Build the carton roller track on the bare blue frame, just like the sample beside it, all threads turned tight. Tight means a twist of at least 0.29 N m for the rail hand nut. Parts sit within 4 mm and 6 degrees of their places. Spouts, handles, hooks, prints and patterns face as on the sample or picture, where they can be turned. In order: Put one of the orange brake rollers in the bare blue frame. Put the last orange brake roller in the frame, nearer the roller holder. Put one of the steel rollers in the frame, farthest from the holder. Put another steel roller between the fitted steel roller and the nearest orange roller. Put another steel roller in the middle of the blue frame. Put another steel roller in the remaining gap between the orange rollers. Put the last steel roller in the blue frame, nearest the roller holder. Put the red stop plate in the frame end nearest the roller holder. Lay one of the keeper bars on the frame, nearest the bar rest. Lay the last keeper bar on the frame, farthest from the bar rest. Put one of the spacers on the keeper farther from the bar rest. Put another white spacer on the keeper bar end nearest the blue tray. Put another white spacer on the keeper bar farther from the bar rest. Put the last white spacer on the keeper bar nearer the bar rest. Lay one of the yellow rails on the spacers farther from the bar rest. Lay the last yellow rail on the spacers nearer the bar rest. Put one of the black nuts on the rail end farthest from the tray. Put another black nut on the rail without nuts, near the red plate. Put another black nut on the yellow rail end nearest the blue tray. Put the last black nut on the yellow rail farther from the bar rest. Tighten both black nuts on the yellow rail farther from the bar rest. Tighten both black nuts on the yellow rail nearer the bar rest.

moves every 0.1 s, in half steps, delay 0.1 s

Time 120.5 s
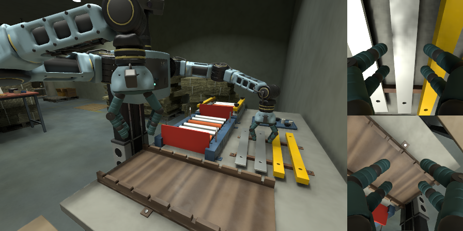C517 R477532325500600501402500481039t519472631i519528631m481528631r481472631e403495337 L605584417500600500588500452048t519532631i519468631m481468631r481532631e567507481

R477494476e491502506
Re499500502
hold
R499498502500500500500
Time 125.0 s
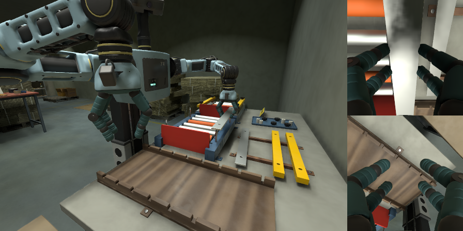C517 R474531321500600500401500485039t519472631i519528631m481528631r481472631e401495338 L571563449500600500586500449034t519524630i519473631m481474631r481524631e563495525

hold
L496500502
hold
hold
hold
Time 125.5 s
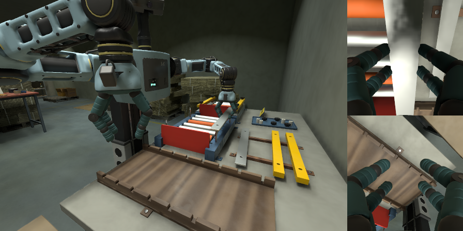C517 R474531321500600500401500485039t519472631i519528631m481528631r481472631e401495338 L570564450500600500586500449034t519524630i519473631m481474631r481524631e563495525

hold
L499500502500502500500
L497502501
L497506501
L497508501500502500500
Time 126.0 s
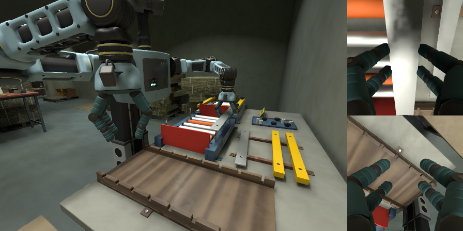C517 R474531321500600500401500485039t519472631i519528631m481528631r481472631e401495338 L570564450500600500586501449034t519524630i519473631m481474631r481524631e563496525

L499510502
L499512502
L499514502
L498510503
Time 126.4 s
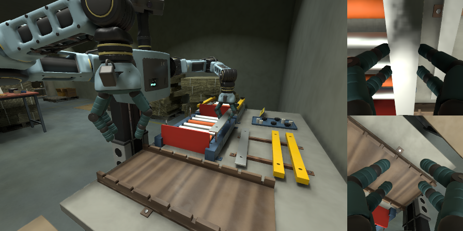C517 R474531321500600500401500485039t519472631i519528631m481528631r481472631e401495338 L570567450499600501585501448034t519524630i519473631m481474631r481524631e563496524

hold
hold
L499498502
hold
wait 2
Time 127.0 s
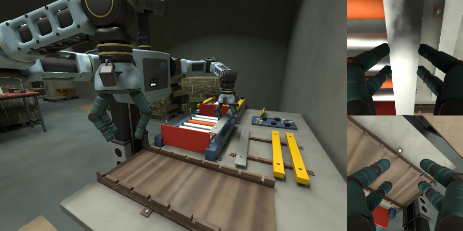C517 R474531321500600500401500485039t519472631i519528631m481528631r481472631e401495338 L570567450500600501585501448034t519524630i519473631m481474631r481524631e563497524

L499502502
L499520502502500504500
L499540502505500508500
L501560503507500511500
L500566500507500511500e513518468
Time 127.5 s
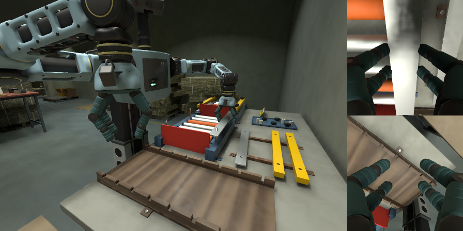C517 R474531321500600500401500485039t519472631i519528631m481528631r481472631e401495338 L570573450496600503585505448034t519524630i519473631m481474631r481524631e564499522

L499560502505500510500
L499546502505500508500t500483495i500528490m500527490r500475491
L498528503t500494499i500510498m500510498r500491498
L499512502t500501500i500499500m500499500r500501500
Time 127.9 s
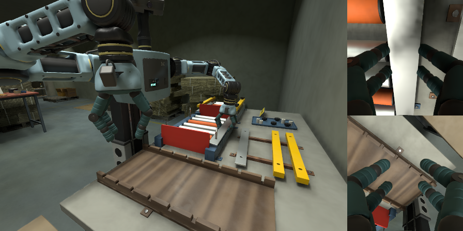C517 R474531321500600500401500485039t519472631i519528631m481528631r481472631e401495338 L570582450491599506585511448035t519524630i519473631m481474631r481525631e566501518

L499504502t500503500i500497500m500497500r500503500
Lt500505500i500495500m500495500r500505500
Lt500507500i500493500m500494500r500507500
Li500493500m500496500
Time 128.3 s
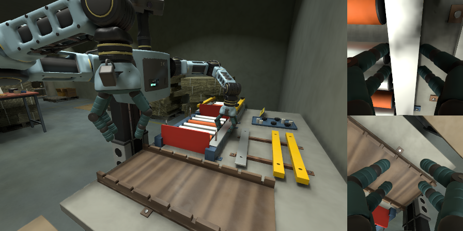C517 R474531321500600500401500485039t519472631i519528631m481528631r481472631e401495338 L570582450491599506585511448044t519530631i519470631m481469631r481530631e566501518

Li500493500
Li500499500
L499492502i500502500
L499478502
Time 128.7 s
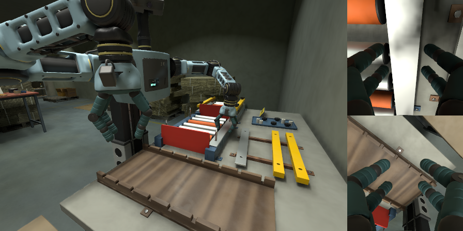C517 R474531321500600500401500485039t519472631i519528631m481528631r481472631e401495338 L570582450491599506585511448052t519533631i519465631m481467631r481533631e566501518

L499456502
L498432503
L498412503
L499400502
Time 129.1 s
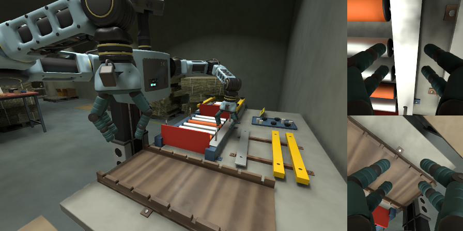C517 R474531321500600500401500485039t519472631i519528631m481528631r481472631e401495338 L570573450491599506585511448050t519533631i519466631m481467631r481533631e565498520

L499404502
L499420502
L499446502
L498472503
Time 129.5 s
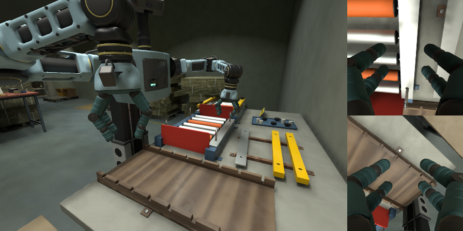C517 R474531321500600500401500485039t519472631i519528631m481528631r481472631e401495338 L570560450491599506585511448050t519533631i519466631m481467631r481533631e565495521

hold
hold
hold
hold
B498504496
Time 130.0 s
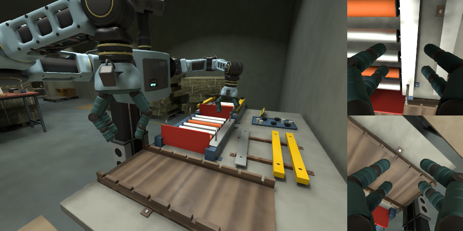C517 R474531321500600500401500485039t519472631i519528631m481528631r481472631e401495338 L570558450491599506585511448050t519533631i519466631m481467631r481533631e564494522

B495510489
B492518481
L499498509 B488526474
B485533467
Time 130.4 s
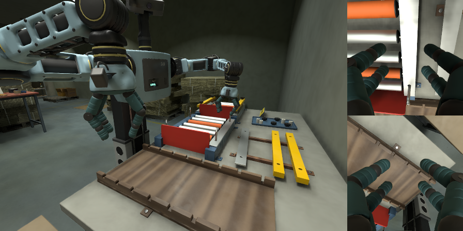C517 R468532327500600500400500490039t519472631i519528631m481528631r481472631e396495349 L571557451491599507582511444050t519533631i519466631m481467631r481533631e568494524

B482540460
B480546454
B478551449
B477555444
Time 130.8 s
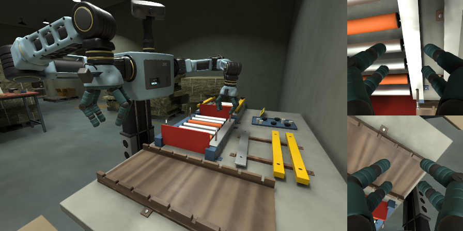C517 R456531345500600500400500501039t519472631i519528631m481528631r481472631e389495369 L572557456492599508575511435050t519533631i519466631m481467631r481533631e576494528

B475560440
B474563437
B473565435
B473566434
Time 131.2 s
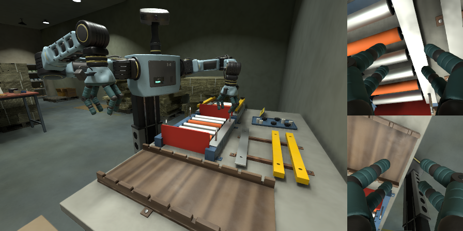C517 R440531379500600500402500522039t519472631i519528631m481528631r481472631e378495420 L576557463494599509561511421050t519533631i519466631m481467631r481533631e596494533

B473567433
B473566434
B473565435
B474562438
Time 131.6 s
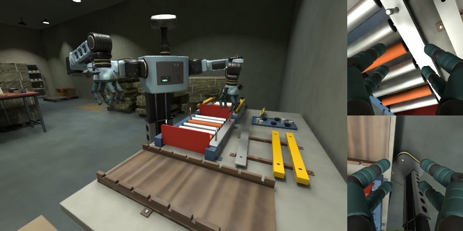C517 R431531413500600500409500541039t519472631i519528631m481528631r481472631e379495466 L581557470495599510544511411050t519533631i519466631m481467631r481533631e615494533

B476559441
B477555445
B479550450
B481544456
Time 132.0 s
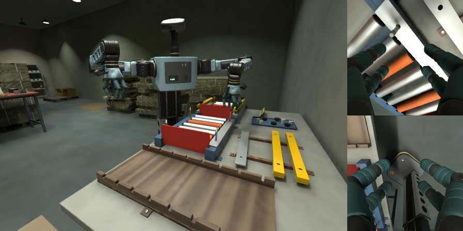C517 R429531440500600500416500554039t519472631i519528631m481528631r481472631e384495496 L586557474497599511530511405050t519533631i519466631m481467631r481533631e627494532

B483537462
B486530468
B489523476
B493517484
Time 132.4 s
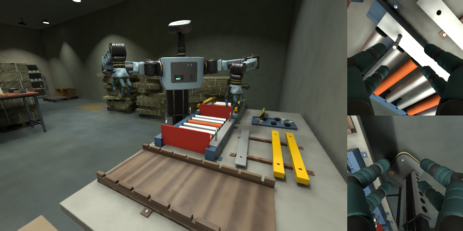C517 R430531461500600500422500563039t519472631i519528631m481528631r481472631e393495526 L590557476498599511519511402050t519533631i519466631m481467631r481533631e639494529

B496509491
hold
hold
hold
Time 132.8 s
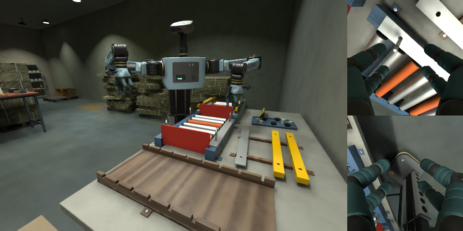C517 R430531464500600500423500564039t519472631i519528631m481528631r481472631e395495529 L590558476498599511518511402050t519533631i519466631m481467631r481533631e640494528

hold
hold
hold
hold
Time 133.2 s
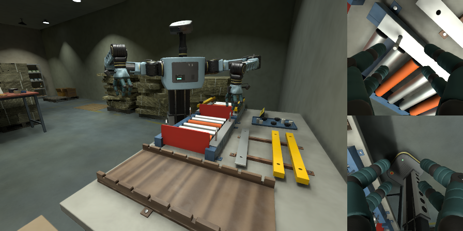C517 R430531464500600500423500564039t519472631i519528631m481528631r481472631e395495529 L590557477499599511518511402050t519533631i519466631m481467631r481533631e640494529

hold
hold
hold
hold
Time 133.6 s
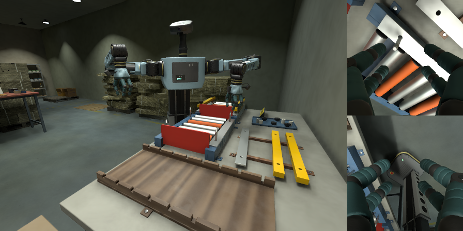C517 R430531464500600500423500564039t519472631i519528631m481528631r481472631e395495529 L590557476499599511518511402050t519533631i519466631m481467631r481533631e640494529

hold
L501494494500494500500
L500488481498488499500
L500484462497478501500
L500486443496468500500
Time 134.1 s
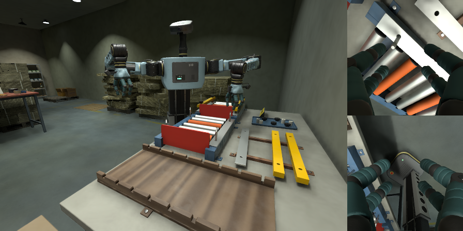C517 R430531464500600500423500564039t519472631i519528631m481528631r481472631e395495529 L590556475498599511521511403050t519533631i519466631m481467631r481533631e640494528

L501488430494460499500
L500492420492454498500
L499494417492452498500
L500498416492452498500
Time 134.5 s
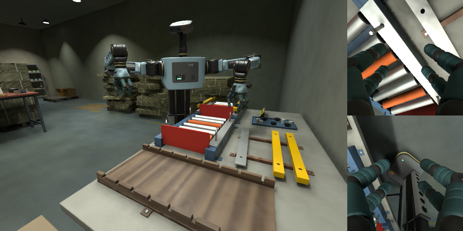C517 R430531464500600500423500564039t519472631i519528631m481528631r481472631e395495529 L590555461497600507546508412050t519533631i519466631m481467631r481533631e635493520

L500500416493452496500
L500506416493450496500
L500516416493450496500
L500530416493450496500
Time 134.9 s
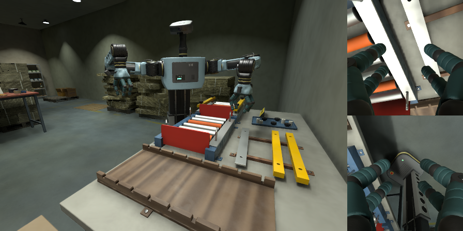C517 R430531464500600500423500564039t519472631i519528631m481528631r481472631e395495529 L590556446497600504569504428050t519533631i519466631m481467631r481533631e628493511

L499556417493452496500
L500580423494454494500
L501606437496464495500
L501618456495474497500
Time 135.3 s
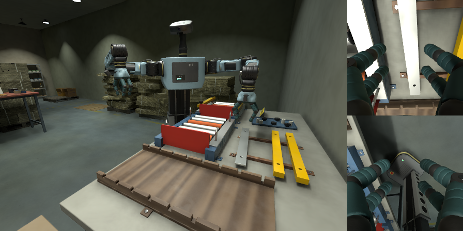C517 R430531464500600500423500564039t519472631i519528631m481528631r481472631e395495529 L590565434499600502584502446050t519533631i519466631m481467631r481534631e620497505

L501608475497484498500
L502586489
L503552499
hold
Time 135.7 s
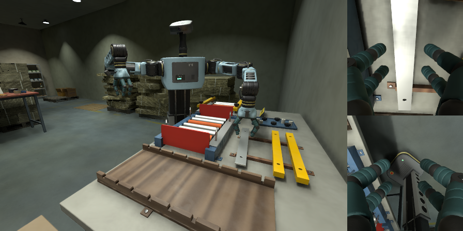C517 R430531464500600500423500564039t519472631i519528631m481528631r481472631e395495529 L590583429500600501589500455050t519533631i519466631m481467631r481534631e612507499

L501508503
hold
hold
hold
L502512504
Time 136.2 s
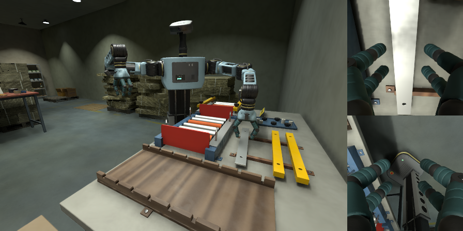C517 R430531464500600500423500564039t519472631i519528631m481528631r481472631e395495529 L590584429500600500589500455050t519533631i519466631m481467631r481533631e612508499

L501524506
L501534506
L502538504
L501534503
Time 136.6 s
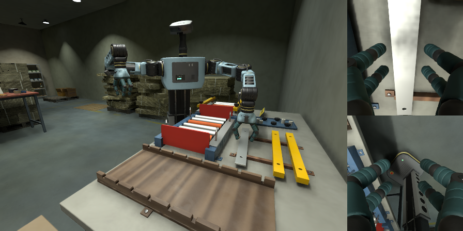C517 R430531464500600500423500564039t519472631i519528631m481528631r481472631e395495529 L589589429500600500589500455050t519533631i519466631m481467631r481533631e611510499

L502528504t500495500i500506500m500506500r500494500
L501520503t500498501i500503500m500503500r500497500
Lt500490499i500515497m500515497r500485497
L501504503t500495500i500505500m500505500r500495500
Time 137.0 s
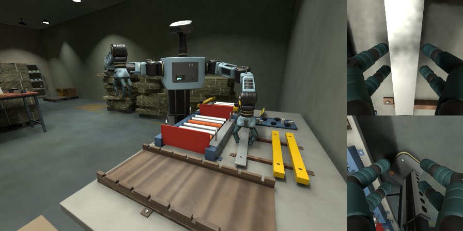C517 R430531464500600500423500564039t519472631i519528631m481528631r481472631e395495529 L589593429500600500589500455041t519529631i519472631m481472631r481528631e609512499

Lt500495500i500504500m500504500r500496500
L502500504t500494499i500510498m500510498r500490498
Lt500485495i500524492m500524492r500476492
Lt500477491i500535484m500535484r500465484
hold
L501490503t500479492
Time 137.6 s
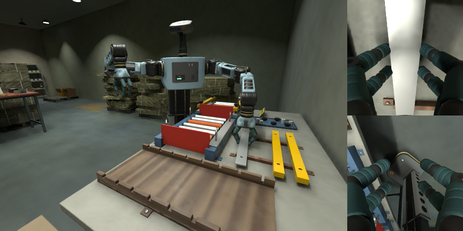C517 R430531464500600500423500564039t519472631i519528631m481528631r481472631e395495529 L590593429500600500589500455034t519525630i519474631m481475631r481525630e609512499

L501474503r500467485
L497448505i500534484e512464500
L492418509e521450504
L481394519
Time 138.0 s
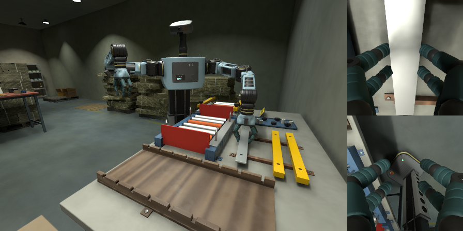C517 R430531464500600500423500564039t519472631i519528631m481528631r481472631e395495529 L589588429500600500589500454034t519525630i519474631m481475631r481525630e610510499

L466380528
L451382538
L435392549501502503500
L420408561
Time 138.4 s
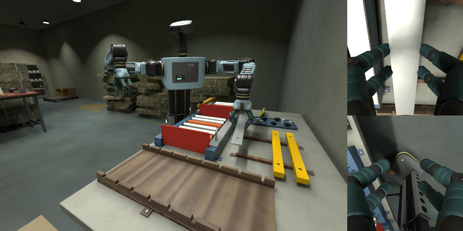C517 R430531464500600500423500564039t519472631i519528631m481528631r481472631e395495529 L583570433501600499589499455034t519525630i519474630m481475631r481525630e616500501

L409424571502504501500
L401442578
L395456579
L391470581502502501500
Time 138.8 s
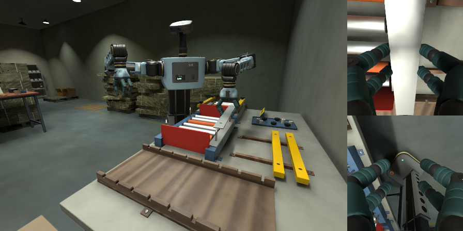C517 R430531464500600500423500564039t519472631i519528631m481528631r481472631e395495529 L566557446501600500588499453034t519525630i519474630m481475631r481525630e617492503

L389480582
L388488584501504503500
L388494586
L388500586
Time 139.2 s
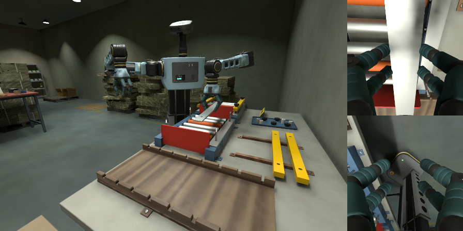C517 R430531464500600500423500564039t519472631i519528631m481528631r481472631e395495529 L547555459500600500588499452034t519525630i519474630m481475631r481525630e612490500

L388502586502502501500
L388506584502504501500e426490471
L388508584e421494472
L391516581
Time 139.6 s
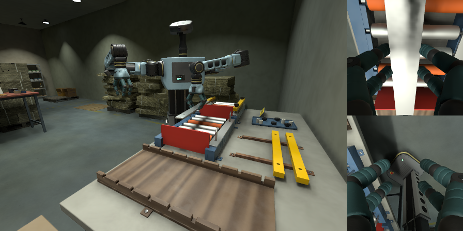C517 R430531464500600500423500564039t519472631i519528631m481528631r481472631e395495529 L528556472501600500587499450034t519525630i519474630m481475631r481525630e600488495

L396524582499502502500
L412532570
L435538552
L462532531501502503500
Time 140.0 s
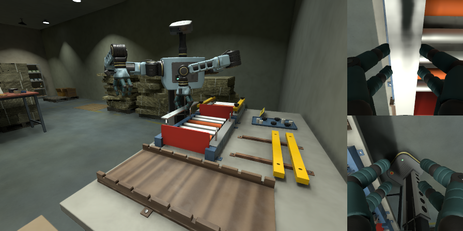C517 R430531464500600500423500564039t519472631i519528631m481528631r481472631e395495529 L513561484501600499586499450034t519525630i519474630m481475631r481525630e587490492

L483520516
hold
hold
hold
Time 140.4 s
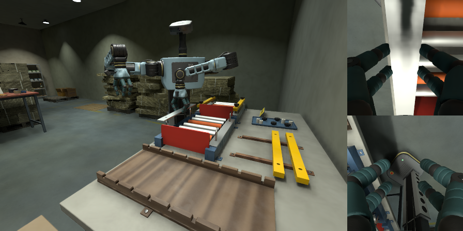C517 R430531464500600500423500564039t519472631i519528631m481528631r481472631e395495529 L510564485500600500586500449034t519525630i519474630m481475631r481525630e585492491

hold
L502500504
L501502506
L501506506
L502508504
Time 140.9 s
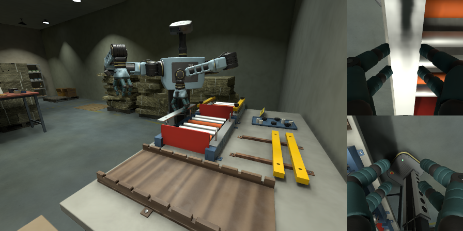C517 R430531464500600500423500564039t519472631i519528631m481528631r481472631e395495529 L510564485500600500586500449034t519525630i519474630m481475631r481525630e585492491

L502510504498502499500
L502512504
L501512503
L501512503
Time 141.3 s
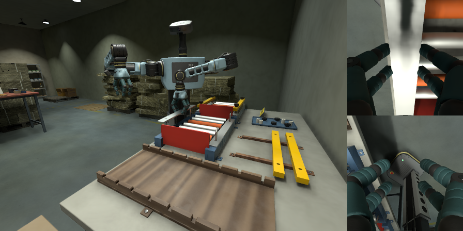C517 R430531464500600500423500564039t519472631i519528631m481528631r481472631e395495529 L510566486500600500586499448034t519525630i519474630m481475631r481525630e585493491

hold
hold
hold
L502502504
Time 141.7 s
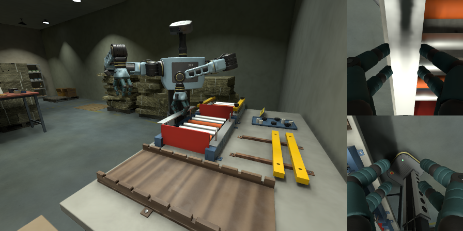C517 R430531464500600500423500564039t519472631i519528631m481528631r481472631e395495529 L510568486500600499586499448034t519525630i519474630m481475631r481525630e584494491

L502520504497500498500
L501540503495500492500
L501558503493500489500
L500566504491500488500
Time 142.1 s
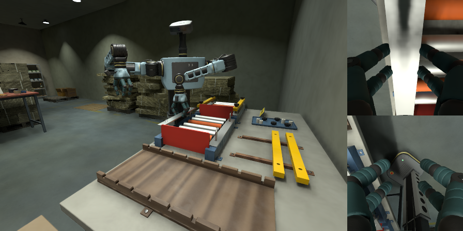C517 R430531464500600500423500564039t519472631i519528631m481528631r481472631e395495529 L510573486504600498586495448034t519525630i519474630m481475631r481525630e581496491

L500558504492500490500t500480493i500535484m500535484
L500544504495500492500t500485495i500527489m500527489r500474490
L501526503t500495499i500510498m500509498r500491498
Lt500501500i500499500m500499500r500501500
